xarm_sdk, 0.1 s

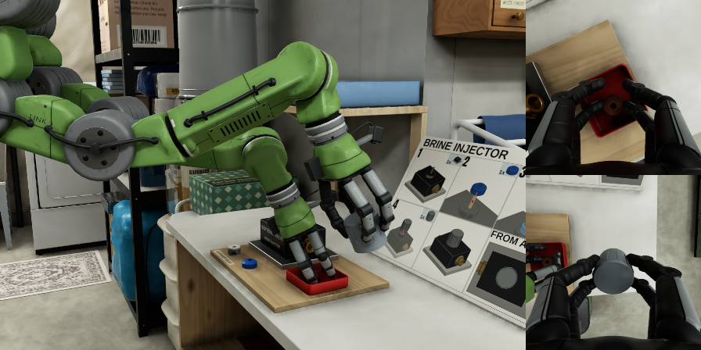R 554 -373 174, 35 -13 -93, 2 -99 14, 35, tips 18 -26 146, 18 25 146, -18 25 146, -18 -25 146. L 573 -213 40, 39 -18 -90, -41 -91 0, 22, tips 18 19 147, 18 -19 147, -18 -21 147, -18 21 147. Base. Camera 108 -1000 403, 40 90 -19, 91 -40 -1
right.set_servo_cartesian([553.5, -373.3, 174.1, 171.3, -20.3, 4.3])
right.set_gripper_position(235)
right.move_thumb(18.3, -25.6, 145.8)
right.move_index(18.4, 25.2, 145.8)
right.move_middle(-18.4, 25.3, 145.7)
right.move_ring(-18.4, -25.3, 145.7)
left.set_servo_cartesian([572.7, -212.5, 39.9, 179.9, -25.5, -24.3])
left.set_gripper_position(151)
left.move_thumb(18.4, 19.3, 146.7)
left.move_index(18.4, -19.1, 146.6)
left.move_middle(-18.4, -20.7, 146.7)
left.move_ring(-18.4, 20.9, 146.8)
base.move(0.0, 0.0, 0.0)

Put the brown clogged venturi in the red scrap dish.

right.set_servo_cartesian([553.7, -373.5, 174.0, 171.3, -20.2, 4.3])
right.set_gripper_position(132)
right.move_thumb(17.7, -9.2, 140.6)
right.move_index(22.4, 0.2, 136.8)
right.move_middle(-14.4, 1.2, 136.7)
right.move_ring(-14.4, -0.3, 136.7)
left.set_servo_cartesian([572.8, -212.4, 39.8, 179.8, -25.5, -24.4])
left.set_gripper_position(189)
left.move_thumb(18.4, 24.3, 146.8)
left.move_index(18.4, -24.1, 146.6)
left.move_middle(-18.4, -12.7, 143.7)
left.move_ring(-18.4, 12.9, 143.8)
base.move(-0.1, 0.1, 0.0)
